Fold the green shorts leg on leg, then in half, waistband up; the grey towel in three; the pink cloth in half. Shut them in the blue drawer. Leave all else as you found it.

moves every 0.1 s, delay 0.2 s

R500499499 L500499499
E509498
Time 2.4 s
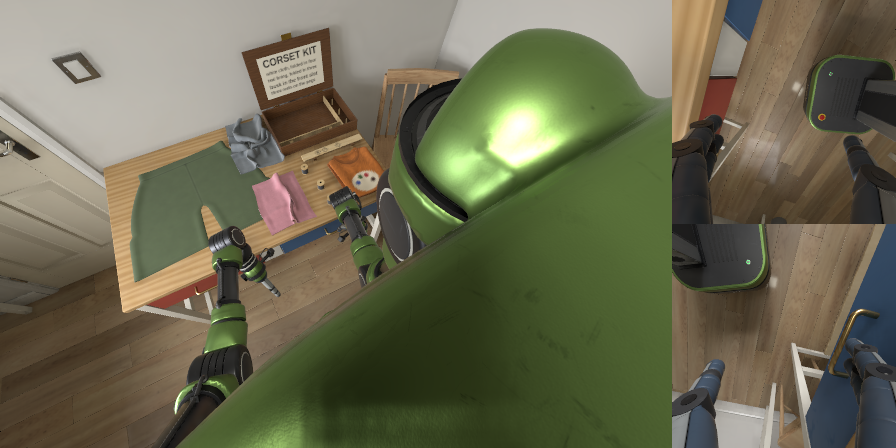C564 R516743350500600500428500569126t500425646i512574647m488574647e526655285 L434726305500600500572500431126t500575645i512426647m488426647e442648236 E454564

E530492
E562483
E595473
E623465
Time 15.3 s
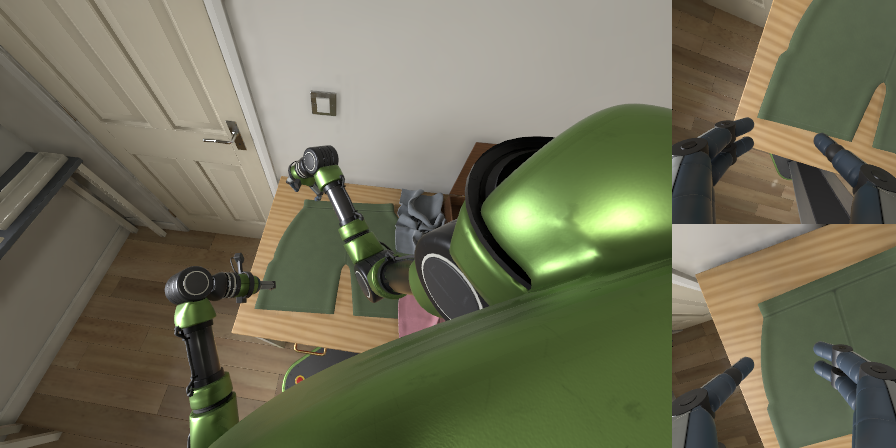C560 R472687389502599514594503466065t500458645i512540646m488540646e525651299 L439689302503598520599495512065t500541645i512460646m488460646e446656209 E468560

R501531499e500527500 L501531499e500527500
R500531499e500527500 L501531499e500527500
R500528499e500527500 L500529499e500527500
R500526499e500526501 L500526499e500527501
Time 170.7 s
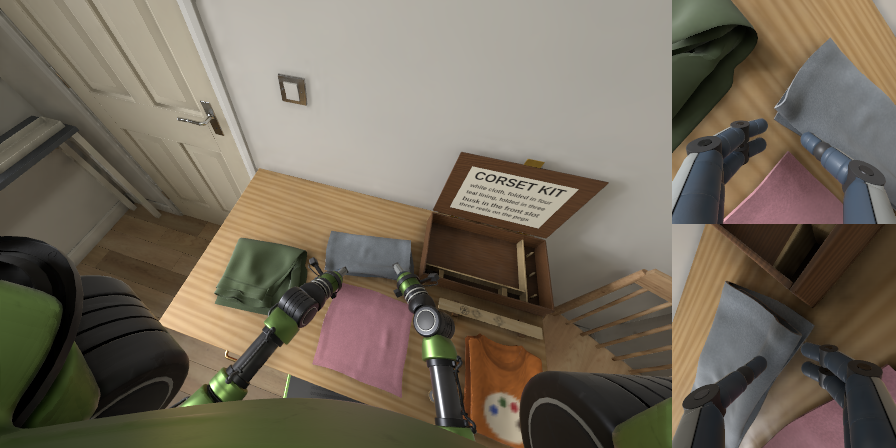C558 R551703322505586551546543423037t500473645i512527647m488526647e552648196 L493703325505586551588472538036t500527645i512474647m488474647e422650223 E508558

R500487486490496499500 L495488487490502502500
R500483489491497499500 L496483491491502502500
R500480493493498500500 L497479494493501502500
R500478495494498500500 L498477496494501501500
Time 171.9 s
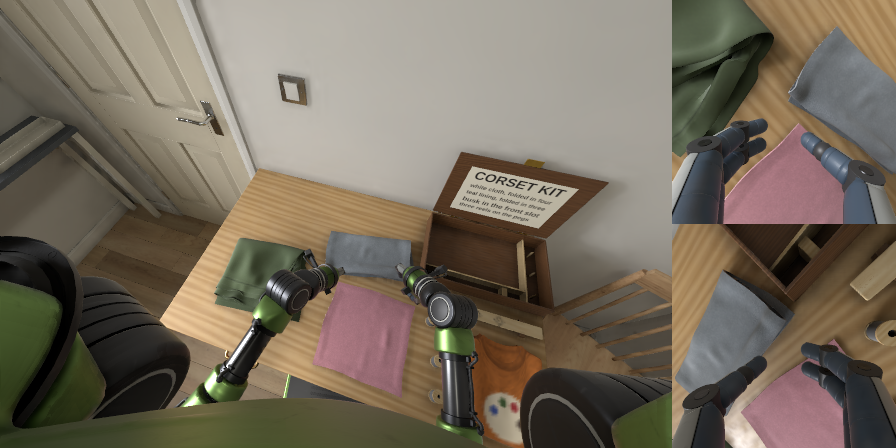C558 R551689314503595532553525419037t500473645i512527647m488526647e550649197 L490689317503595532591484538036t500527645i512474647m488474647e424650222 E508558

hold
hold
B497500499
B489500496
B477501492
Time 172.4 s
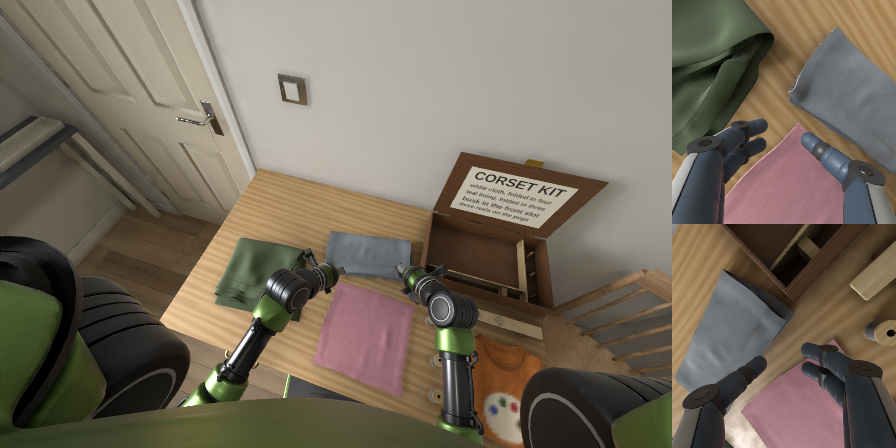C558 R551688314503595531554525419037t500473645i512527647m488526647e550649197 L490688317503595531591485538036t500527645i512474647m488474647e425650222 E508558

B464501488
B454501484
B445501481
B439502479
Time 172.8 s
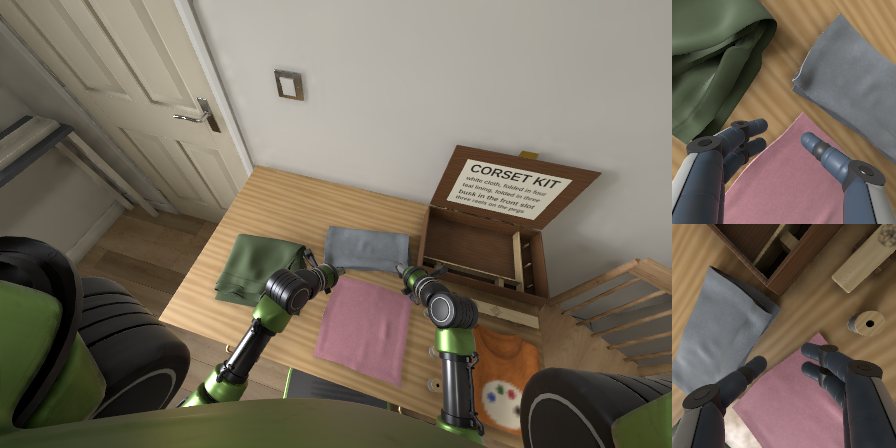C558 R551689313503595531554525419037t500473645i512527647m488526647e549648191 L490689316503595531591485538036t500527645i512474647m488474647e424650217 E508558

B436502478
B436502478
B437502478
L499500500 B440503479
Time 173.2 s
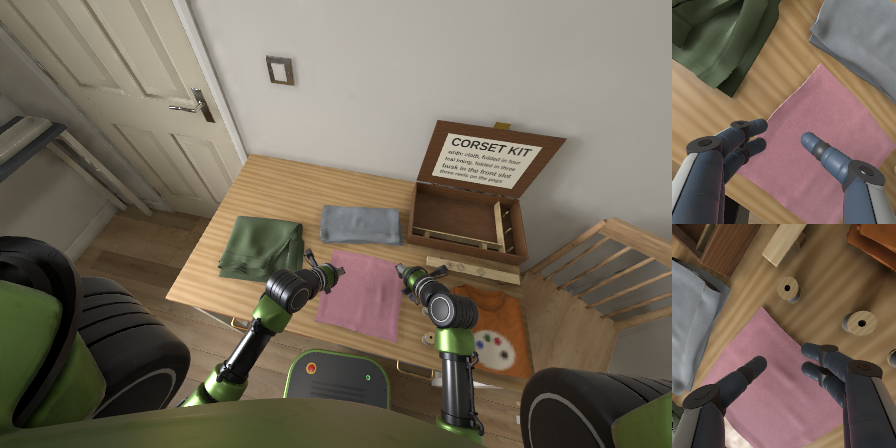C558 R551688314503595531554525419037t500473645i512527647m488526647e550649197 L490688317503595531591485538036t500527645i512474647m488474647e424650222 E508558

B446502482
B455501485
B465501488
B477501492
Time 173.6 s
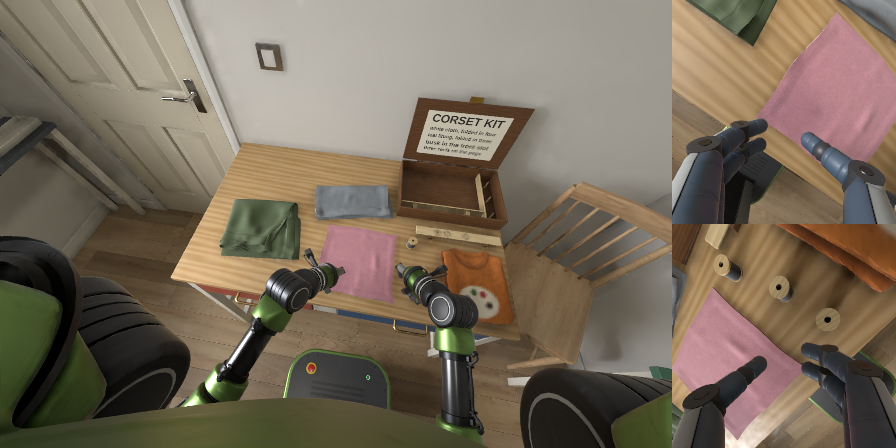C558 R551688315503595532554525419037t500473645i512527647m488526647e550649198 L490688318503595531591484538036t500527645i512474647m488474647e425650223 E508558

B489500496
hold
hold
hold
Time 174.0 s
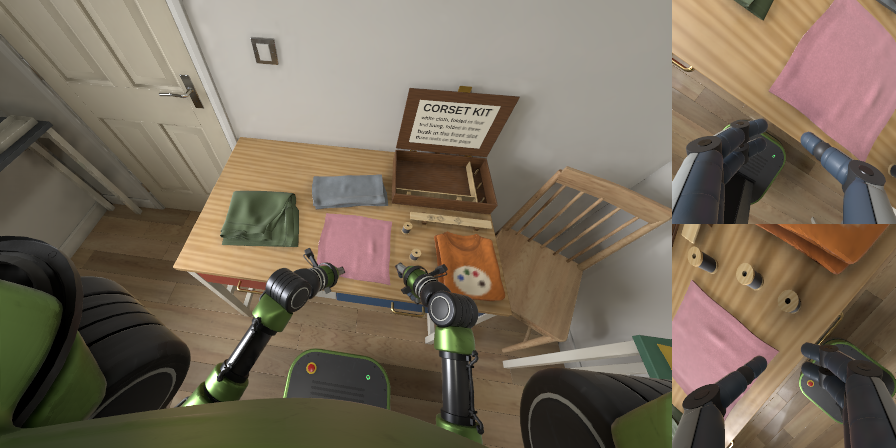C558 R551688315503595532554525419037t500473645i512527647m488526647e550649199 L490688318503595532591484538036t500527645i512474647m488474647e425650224 E508558

hold
hold
E496501
E482505
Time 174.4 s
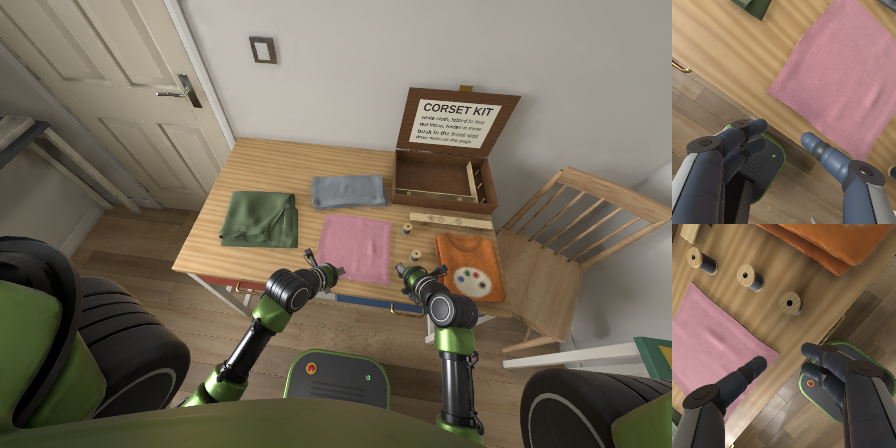C558 R551689314503595531554525419037t500473645i512527647m488526647e550649196 L490689317503595531591485538036t500527645i512474647m488474647e425650221 E508558

E468508
E465509
hold
hold
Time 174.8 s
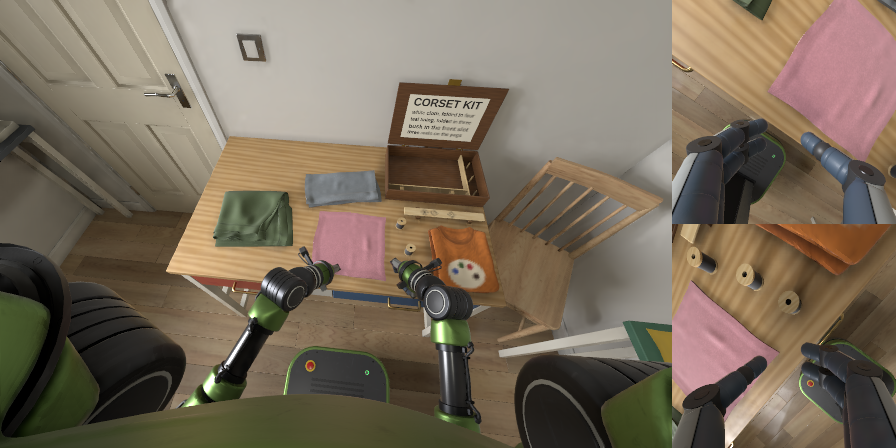C559 R546688317501595532558525423037t500473645i512527647m488526647e552648200 L485688317501595531589484543036t500527645i512474647m488474647e426650218 E505559

hold
hold
hold
hold
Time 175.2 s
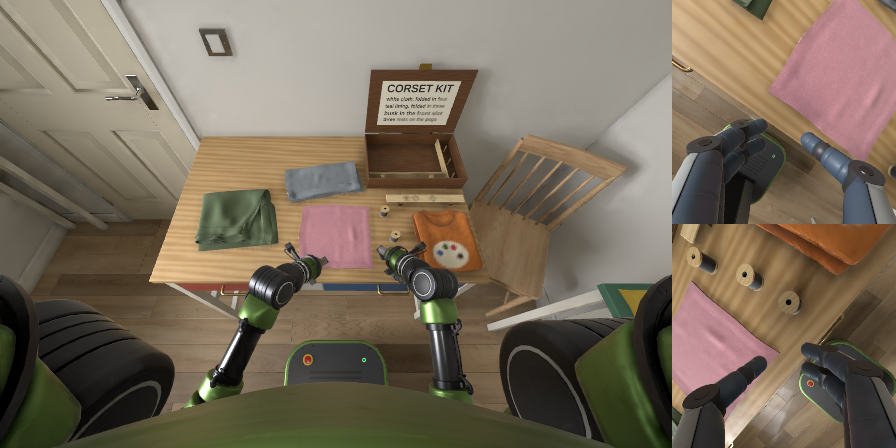C560 R539688321498595531564525428037t500473645i512527647m488526647e554648205 L478688316499595531585484551036t500527645i512474647m488474647e427649212 E500560

hold
R497500507500501500500t500493500i500506500m500507500 L499500508500498499500t500507500i500493500m500493500
R493500515499502500500 L499500518499495499500
R488500527498503501500 L498500532498491498500
R484500536497503501500 L497499543497488497500
R483500543497504501500 L497500549496486497500
R482500545496505501500 L497500552496486497500
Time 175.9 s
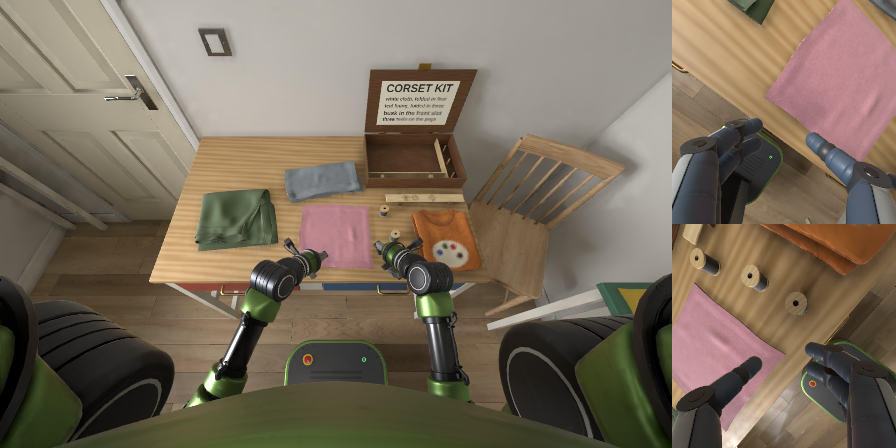C560 R537688326499595531563524426048t500467645i512532647m488532647e556650211 L477688321498595530582484555048t500533645i512468647m488468647e430651217 E500560

R482500545495505501500 L497500552495486497500
R483500545495505501500 L496500551495487496500
R484500545494506501500 L497501551495487496500
R485500546494506501500 L497501551495487496500
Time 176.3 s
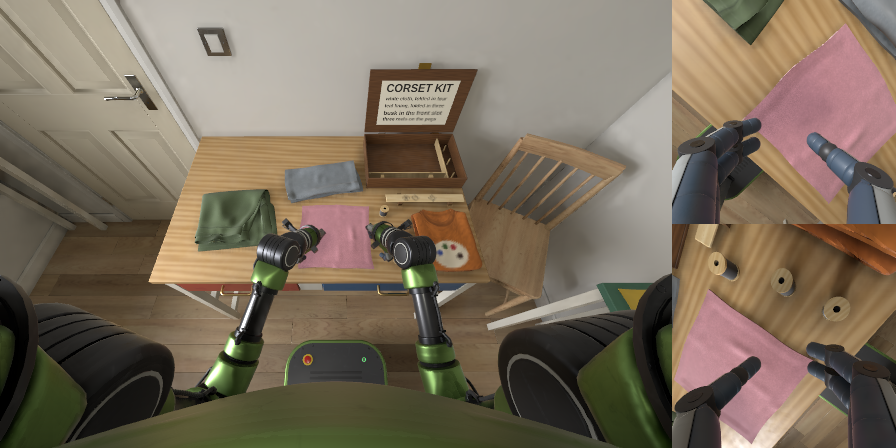C560 R532688338499596527559522423050t500466645i512532647m488533647e555655228 L476688335498597526573484567050t500534645i512467647m488467647e438656232 E500560

R485501546493506501500 L498501551494488496500
R486502546493506500500 L498502550494488496500
R488504547492507500500 L498504550493489497500
R488506547491507500500 L498507550492489498500
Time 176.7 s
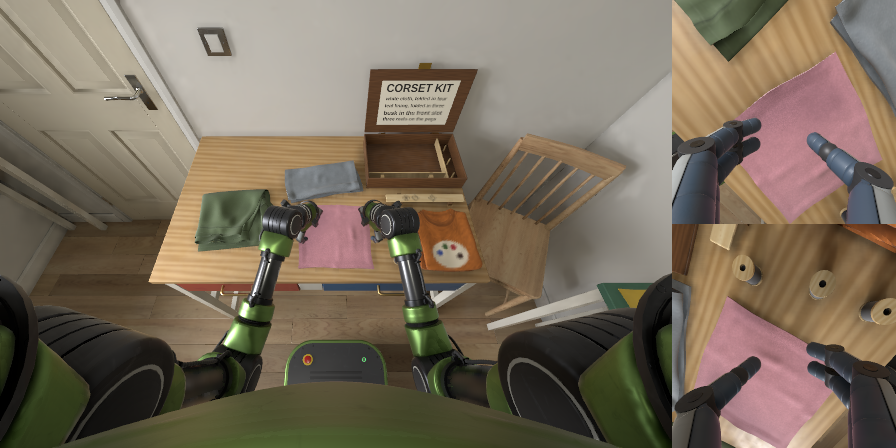C560 R526689355500598518553516417050t500466645i512532647m488533647e552657248 L475689355499598518560486579050t500534645i512467647m488467647e444656250 E500560

R489511546490507500500 L499511549490490499500
R490517545489507500500 L499517547489490500500
R493525540491506500500 L500524542491492501500
R495530534493505500500 L500530535493494501500
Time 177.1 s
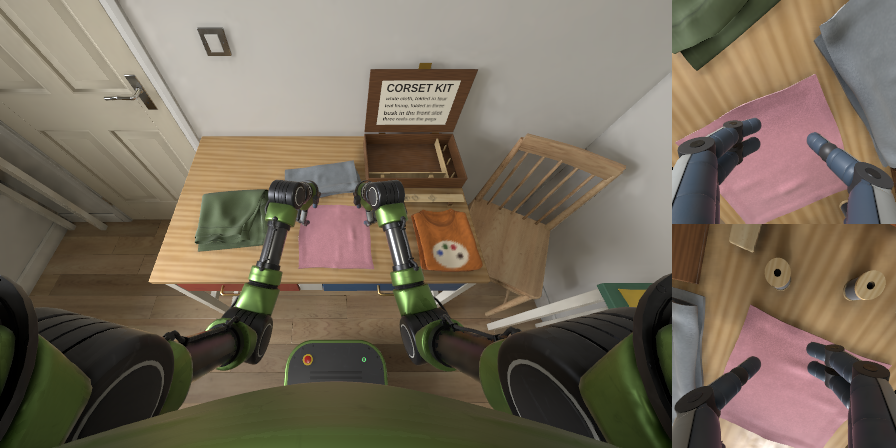C560 R522691369501600509547508412050t500466645i512532647m488533647e548653268 L475691370500600509550492586050t500534645i512467647m488467647e448653269 E500560

R497530522 L500530523
R499526512 L500526512
R500517504 L500517503
hold
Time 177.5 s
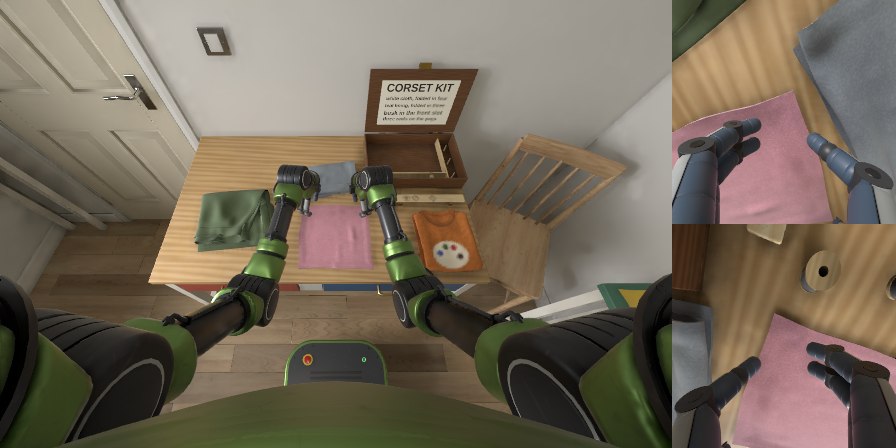C560 R520701383501600497541497409050t500466645i512533647m488533647e544647283 L475701384499600497541503591050t500534645i512467647m488467647e451647284 E500560

L500502499
hold
hold
hold
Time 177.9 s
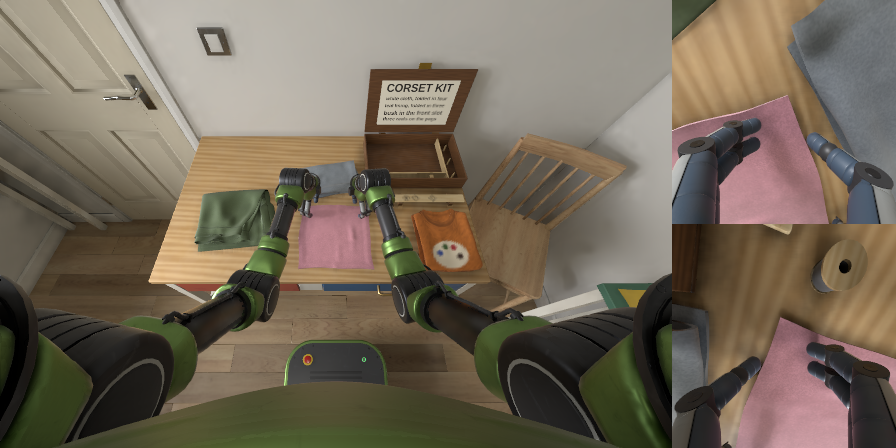C560 R520706385501600498540497409050t500466645i512533647m488533647e544647285 L475705386499600498541502591050t500534645i512467647m488467647e451646286 E500560

R500500499 L500500499
R500501499 L500501499
R500502499 L500502499
R500503499 L500503499
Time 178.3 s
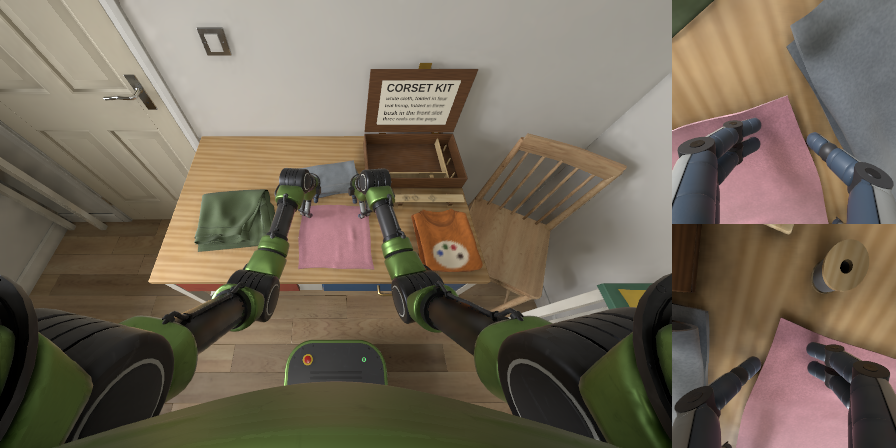C560 R520706385501600498540497409050t500466645i512533647m488533647e544647285 L475706385499600498541502591050t500534645i512467647m488467647e451646286 E500560

R500503499 L500503499
R500503499 L500503499
R500503499 L500503499
R500503499 L500503499
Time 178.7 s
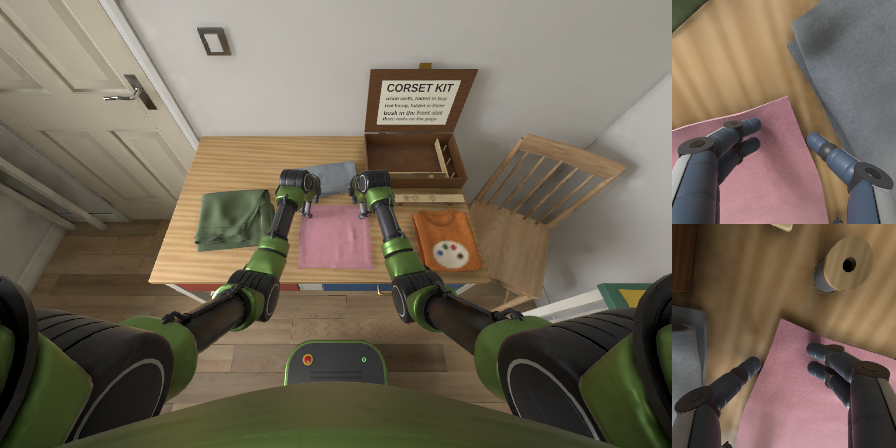C560 R520707385501600498540497409050t500466645i512533647m488533647e544647285 L475707385499600498541502591050t500534645i512467647m488467647e451646286 E500560

R500503499 L500504499
L500504499
Ri500501500
hold
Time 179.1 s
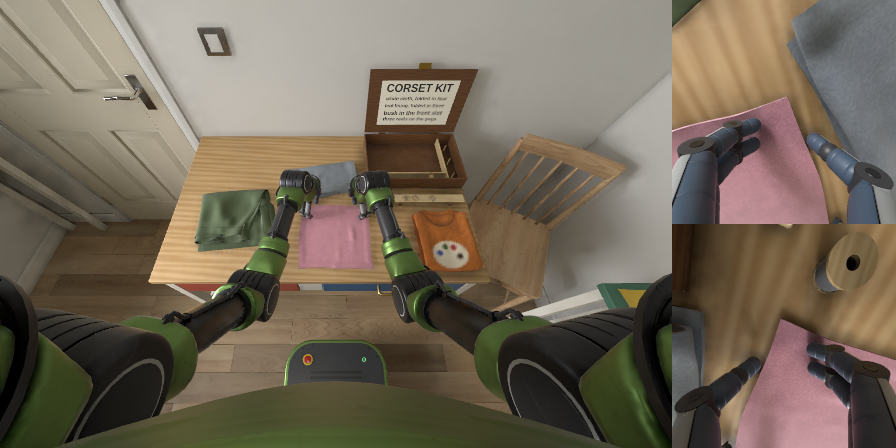C560 R520708385501600498540498409050t500466645i512533647m488533647e544646285 L475708386499600498541502591050t500534645i512467647m488467647e451646286 E500560

hold
hold
R500503498 Lm500501500
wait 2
L499502499500500500500
R500502499498500500500 L500502499499499500500
R500502499497500499500 L500502499498499501500
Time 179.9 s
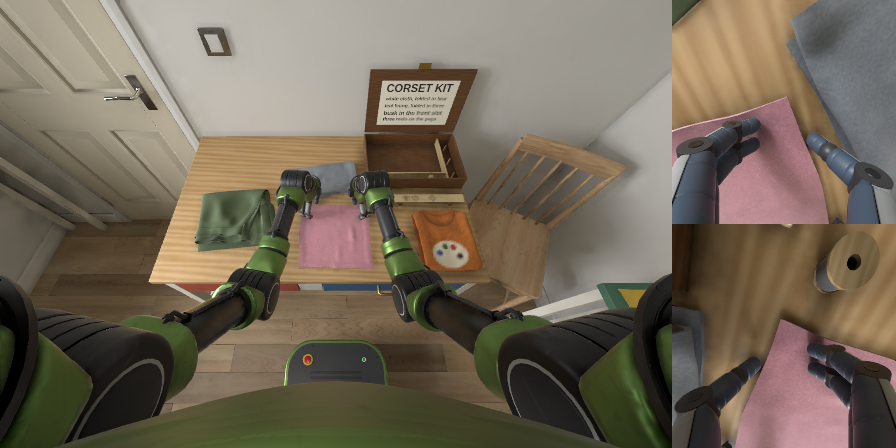C560 R520708385501600498540497409050t500466645i512533646m488533646e544646286 L475708386499600497541503591050t500534645i512467646m488467646e451646287 E500560

R500503499
L500503498m500501501
L499503498499500500500
Rm500499500
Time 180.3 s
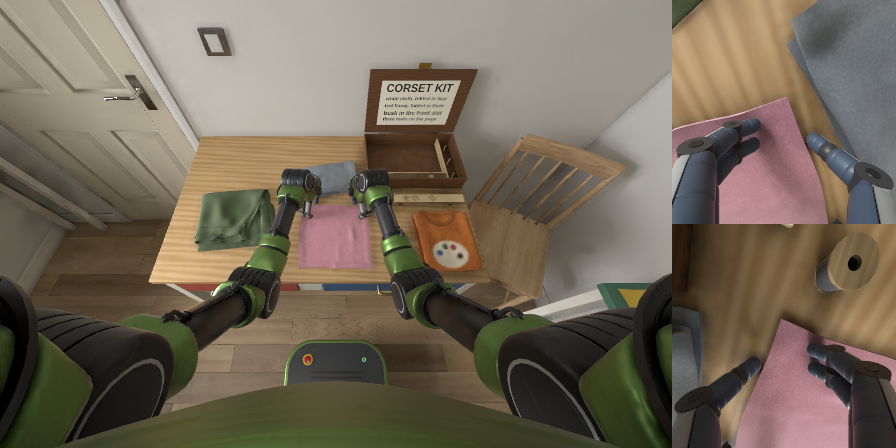C560 R520708385502600495541495409050t500466645i512533646m488533647e544646287 L475708386498600496540505591050t500534645i512467647m488467646e451645288 E500560

Lm500501500
Lt500501501
Rt500499501
hold
Ri500500501
R500503498
Rt500505500i500495500m500495500 Lt500495500i500505500m500506500
R501503496i500494500 L499503497
R501503495m500495500 L498503496t500495500i500505500
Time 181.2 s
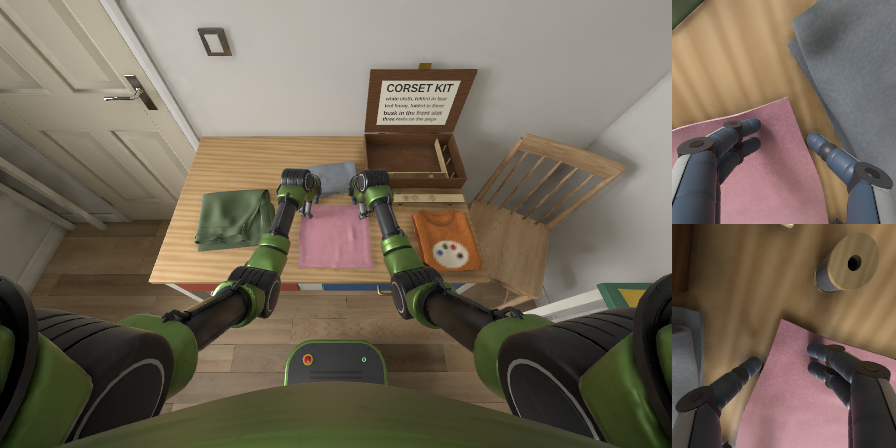C560 R520708386502600496541495409050t500466646i512533647m488533647e544646287 L475708386498600496541505591050t500534646i512467647m488467647e451645288 E500560

R502502494t500505500i500494500m500495500 L498503494t500495500i500505500m500506500
R502502494t500505500i500494500m500495500 L498503494t500495500i500505500m500506500
R502502494t500505500i500494500m500495500 L498502494t500495500i500505500m500506500
R502503494t500505500i500494500m500495500 L498503494t500495500i500505500m500506500
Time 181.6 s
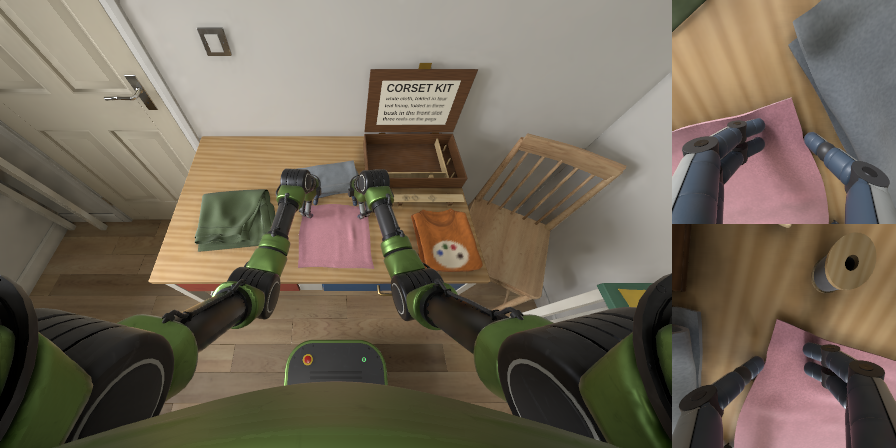C560 R520708385502600496540495409041t500470646i512528647m488528647e544646286 L475708386498600496541505591041t500531646i512472647m488473647e451646287 E500560

R502503495t500505500i500494500m500495500 L498503494t500495500i500505500m500506500
R502503495t500505500i500494500m500495500 L498503494t500495500i500505500m500506500
R502503495t500505500i500494500m500495500 L498503494t500495500i500505500m500506500
R502502494t500505500i500494500m500495500 L498503495t500495500i500504500m500506500
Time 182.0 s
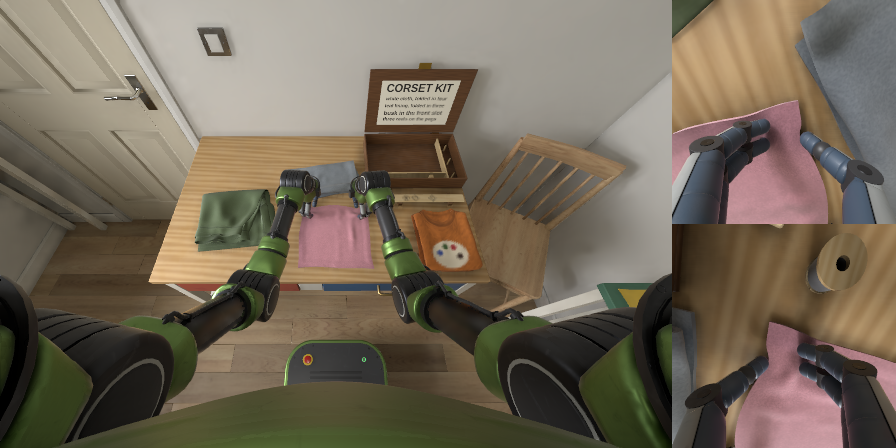C560 R520708384502600496540495409032t500474646i512523647m488523647e544647285 L474708384498600496541505591032t500526646i512477646m488478647e451646286 E500560

R502503495t500505500i500494500m500495500 L498503495t500495500i500504501m500506500
R502503495t500505500i500495500m500495500 L498502495t500495500i500504501m500506500
R502503495t500505500i500495500m500495500 L498503495t500495500i500504501m500506500
R502502495t500505500i500495500m500495500 L498503495t500495500i500505500m500506500
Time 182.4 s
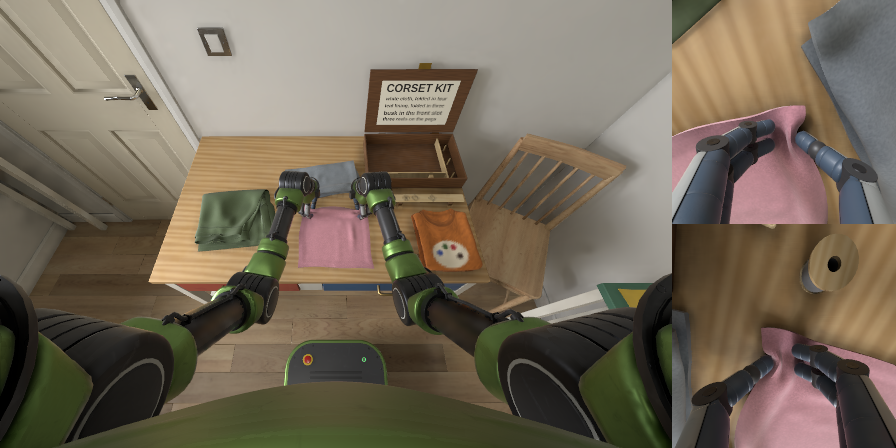C560 R521708382502600495541495409019t500480646i512516647m488517646e544647284 L474708383498600495541505591020t500521646i512483646m488484647e451647285 E500560

R502503495t500506500i500495500m500495500 L498503495t500494500i500505500m500506500
R502503495t500506500i500495500m500495500 L498503495t500494500i500505500m500506500
R502503495t500506499i500495500m500495500 L499503495t500494499i500505500m500506499
R502503495t500507499i500495500m500495500 L499503496t500493499i500505500m500507499
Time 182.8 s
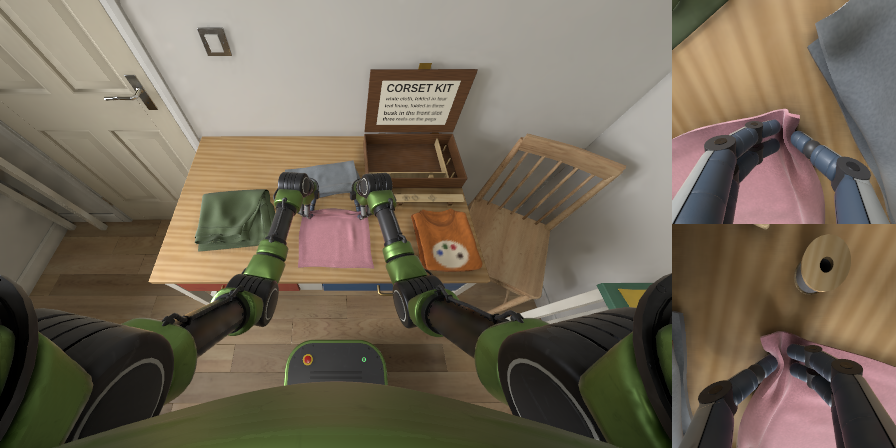C560 R521708381502600495541495409010t500485646i512511647m488512647e545648283 L473708382498600495541505591010t500516646i512488647m488489647e450647284 E500560

Rt500503499i500495500m500494500 Lt500497499i500505500m500502499
Ri500494500m500494500 L499503497i500505500
Ri500494499m500493499 Li500506499
Ri500496499m500498499 Lt500491496i500504498m500505498
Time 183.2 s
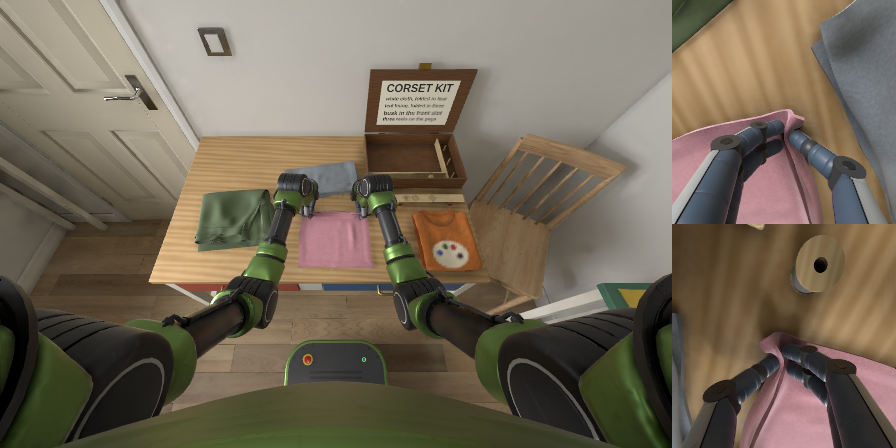C560 R522708380502600496541495409005t500486647i512507647m488509647e545648282 L473708381498600495541505591005t500515647i512492647m488492647e450648283 E500560

Rt500514494i500492496m500491496 Lt500481492i500511495m500512495
Rt500524489i500486492m500484492 Lt500473486i500517491m500519491
Rt500530484i500481489m500479489 Lt500472485i500518490m500520490
Rt500527485
hold
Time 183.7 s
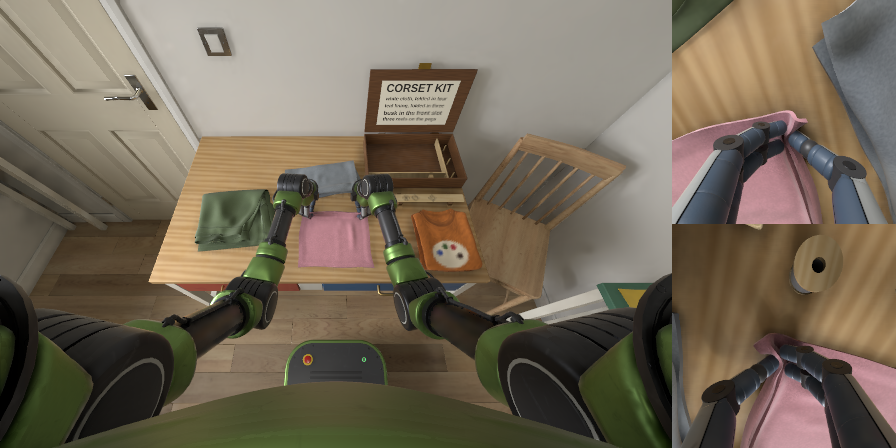C560 R522708380502600495541495409002t500486646i512504646m488507647e545648282 L473708381498600495541505591002t500513646i512495646m488494646e450648283 E500560

hold
Lm500518491
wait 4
R501499497501500500500 L499498497501500500500
R501494495503499500500 L499494496503501500500
R501487492505499501500 L499487493506502499500
R501481490507498501500 L499481490508502499500
R501478488509498501500 L499477488509503499500
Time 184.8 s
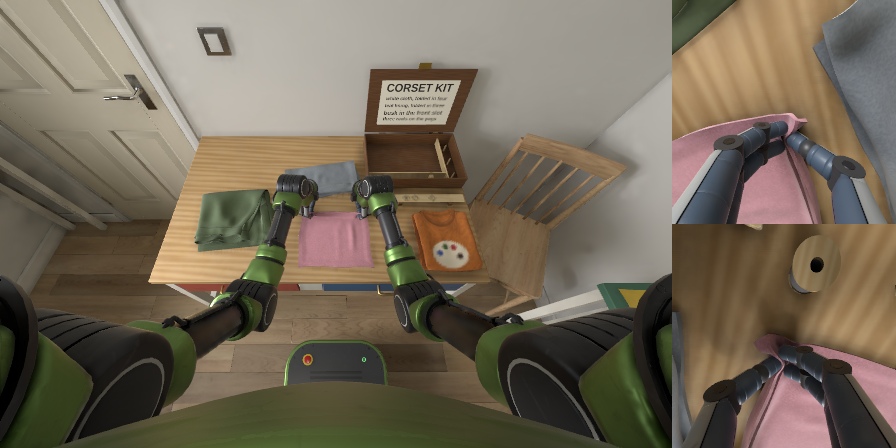C560 R522707379502600497541497409000t500489645i512503645m488506646e545649280 L473707380498600497541503591000t500511645i512496645m488495646e450649281 E500560

R501478485509497501500 L500477486509503499500
R501479484509497500500 L500479484509504500500
R501480483509496500500 L500481483509504500500
R501482482509496500500 L499482482509504501500
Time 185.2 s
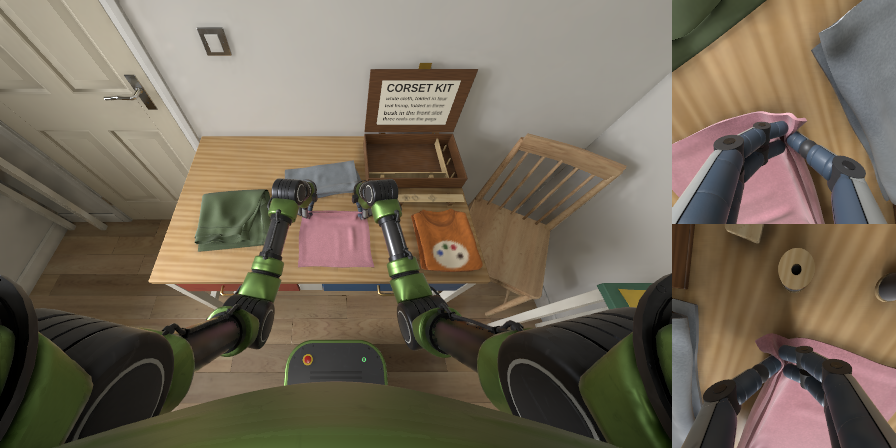C560 R522700376500600507544506410000t500489645i512503645m488505646e547652272 L473700377500600507544493590000t500511645i512496645m488495646e448652273 E500560

R501483480509496499500 L499483480508504501500
R500484479508496499500 L500484479508504501500
R500486478508496499500 L500486478508504501500
R500488477509495499500 L500488477509505501500
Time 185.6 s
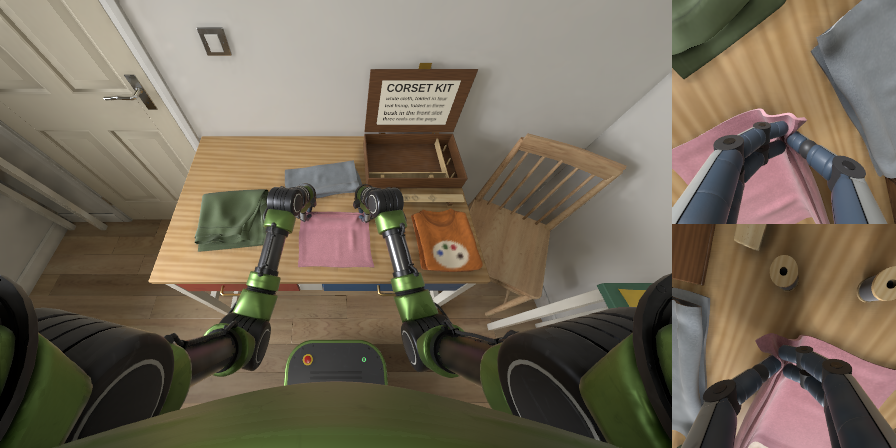C560 R522694370500598517548515413000t500489645i512503645m488505646e549655262 L473694371500598518548485586000t500512645i512496645m488495646e447654263 E500560

R501491476509495498500 L500491475509505501500
R501494475510495498500 L500494474510505501500
R500498474510495498500m500482491 L499498474510505502500
R500502473510495498500i500483491 L499502474510505502500
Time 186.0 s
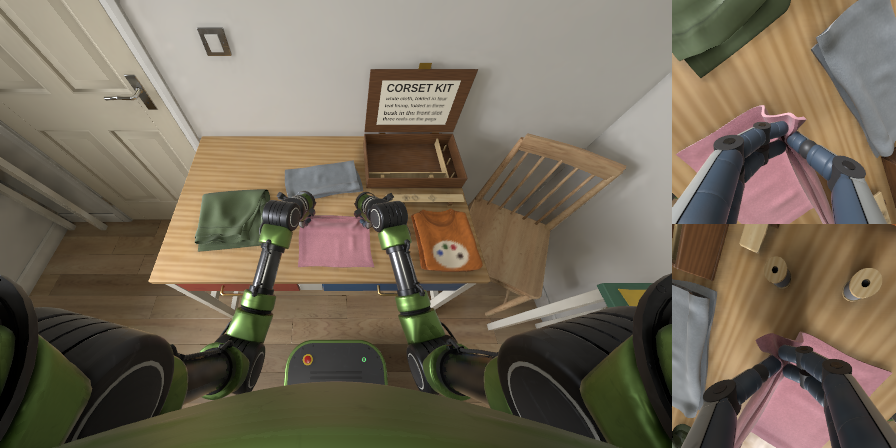C560 R522690363500596527553523418000t500489645i512503645m488505645e551656252 L473690363500596528553477581000t500512645i512496645m488496646e444656252 E500560

R500504473510495498500 L499504474510505502500
R501506474509495498500 L500506474510505502500
R501508475509495498500 L500508475509505502500i500516492
R500509475509495498500 L500509475509505503500
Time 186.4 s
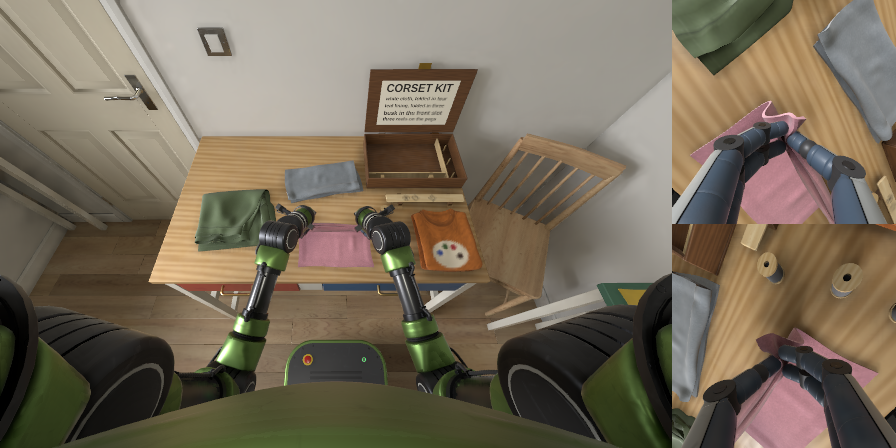C560 R522690354501592539558531425000t500489645i512503645m488505645e554656239 L473690355500592539558469575000t500512645i512496645m488496646e441656239 E500560

R500510475509495498500 L499511475509505503500
R500512476509495497500 L500512476509505503500
R501514477509495497500 L499514477509505503500
R500515478508495497500 L499515478508505503500
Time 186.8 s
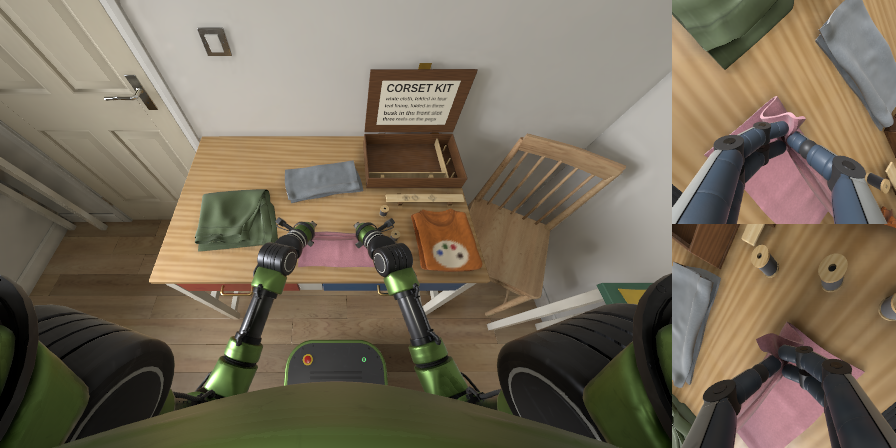C560 R522693347500588548563537432000t500489645i512503645m488504645e558655227 L473693348499588548564463568000t500512645i512496645m488496645e437655227 E500560

R501517480508495497500 L500517479507505503500
R500519481507496497500 L500518481507505502500
R500519483507496497500 L500519484507504502500
R500517486505497498500 L500518486505503502500
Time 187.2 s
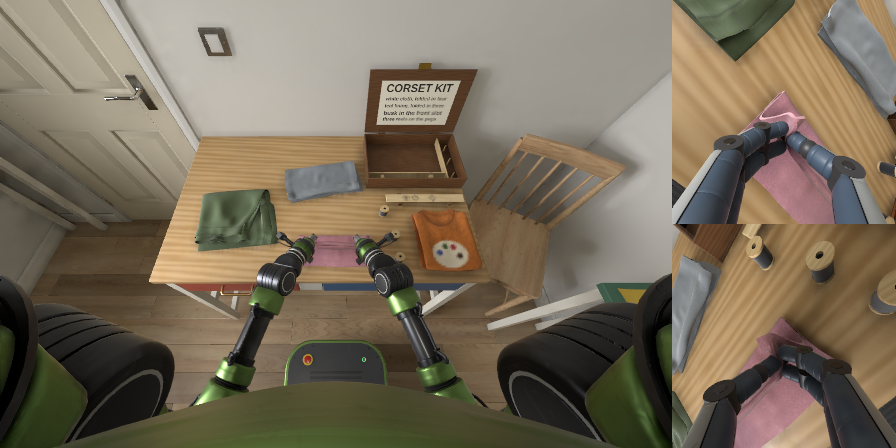C560 R522698340500583556568541439000t500489645i512502645m488504645e562652218 L473698341500583556569459560000t500512645i512496645m488496645e434652218 E500560

R501514489504497498500 L500514490504502502500
R500509494 L500509494
R500505497 L500504497501501501500
hold
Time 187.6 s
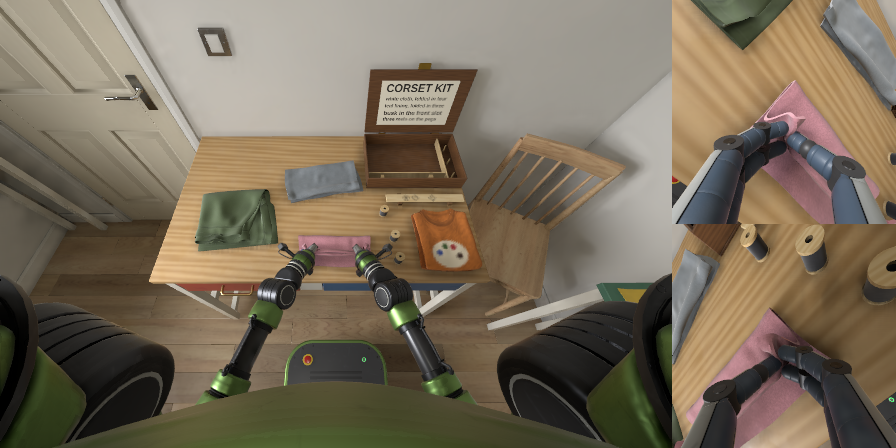C560 R522703336500579561572542444000t500489645i512502645m488504645e565650213 L473703337500579561572457555000t500512645i512496645m488496645e431651214 E500560

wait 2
R500499500t500522488i500486493m500486494 L500500500t500478488i500513493m500513493
R499498500t500509495i500500498m500499499 L500499500500500499500t500491495i500500498m500500498
R499498499t500492499i500516501m500514501 L501498499t500507499i500485501m500485501
Rt500487500i500520501m500520502 Lt500513500i500481501m500480501
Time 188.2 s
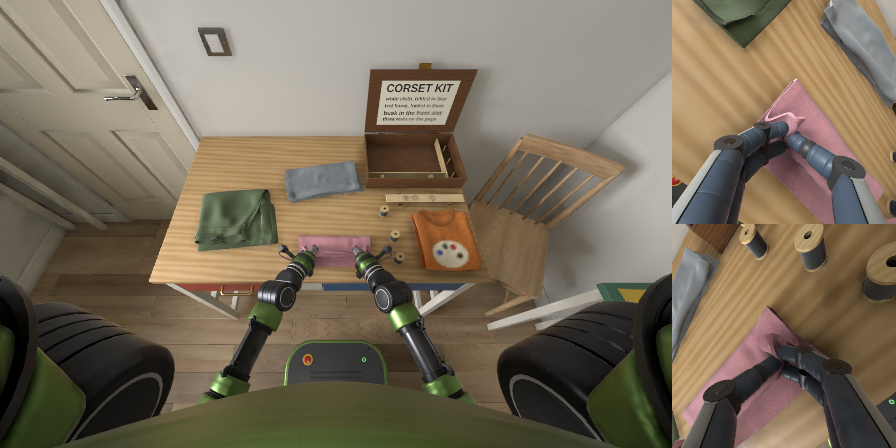C560 R522704335500579561572542445000t500489645i512502645m488504645e565650213 L473704336500579562572458555000t500512645i512496645m488496645e431650213 E500560

R499499498t500485501i500522502m500521502 L501498498t500516501i500480502m500480502
R499499498t500490501i500512501m500513501 L501498498t500510501i500489501m500489501
R499498498t500496500i500505500m500504500 Lt500504500i500496500m500496500
R499499497t500500499 L501499497
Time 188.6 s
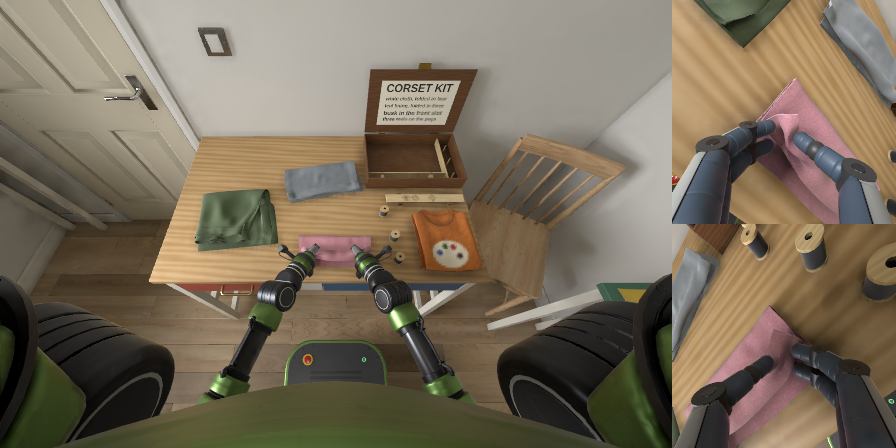C560 R521703335500579561572542445025t500478645i512520646m488520647e566650213 L473703336500579562572457555025t500522645i512480646m488479646e431650213 E500560

R500500495498500501500t500501500 L500500495498500500500t500499500i500501500m500501500
R501501492497500501500 L499500492496500500500
R503501489494500500500 L497501489494500500500
R503501485492500500500 L496502485492500500500
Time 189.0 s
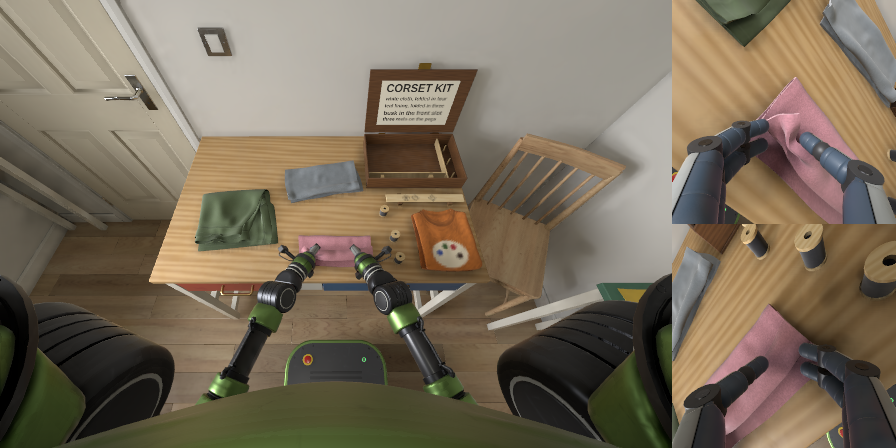C560 R521703334500579561572542445033t500475645i512524646m488525647e566650212 L473703335500579561572457555033t500526645i512476646m488476646e430650212 E500560

R504501483491500500500 L496502483491500500500
R504502481490500500500 L496502482490500500500
R505502481490500500500 L496501481490500500500
R504501482489500500500 L495500482489500500500
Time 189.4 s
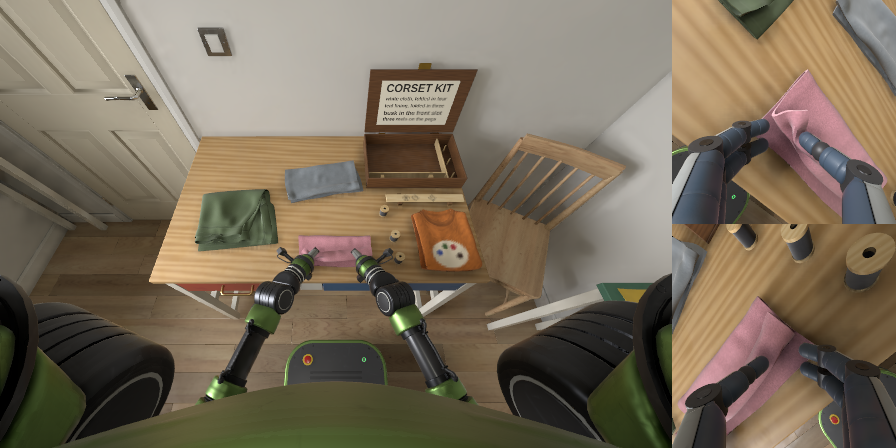C560 R522704330500584554572538442033t500475646i512524646m488525647e567649210 L472704331500584554572462558032t500525645i512476646m488476646e430649210 E500560

R504499483488500500500 L496500482488500500500
R503498484487500500500 L496498484487500500500
R503493487488500500500 L497493487488500500500
R502487490490500500500 L497487490490500500500
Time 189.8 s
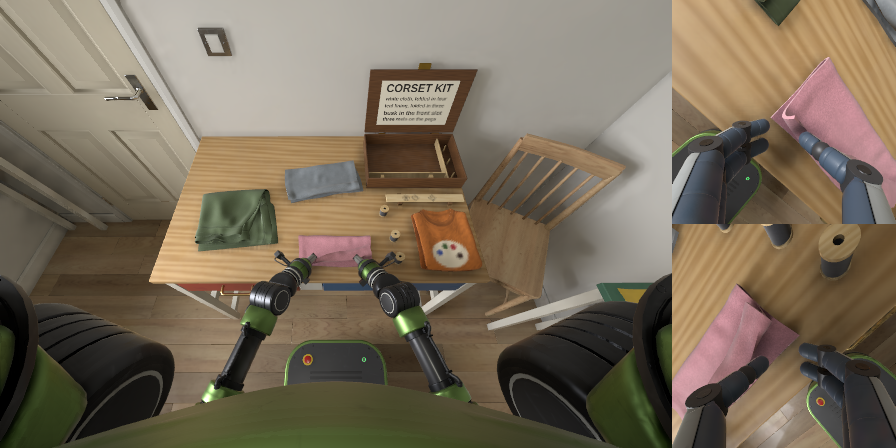C560 R524704323500590544572530437033t500475646i512524646m488525647e567648208 L470704324501590544572469562032t500525645i512476646m488476646e430648208 E500560

R502483493492500500500 L498483493492500500500
R501482495493500500500 L499482495494500500500
R501484497 L500483497495500500500
R500486499497500500500 L500487499
